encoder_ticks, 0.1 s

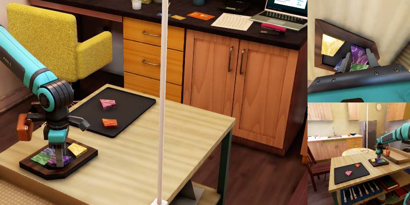R joints -6 -4 114 0 70 138, 594 58 861, 0 0 -100, 74 -67 0, 43. Camera 1722 -615 1741, -64 61 -46, 68 73 2
1976,2004,3349,2047,2839,3622,43

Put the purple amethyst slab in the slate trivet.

1982,2006,3352,2046,2835,3616,40
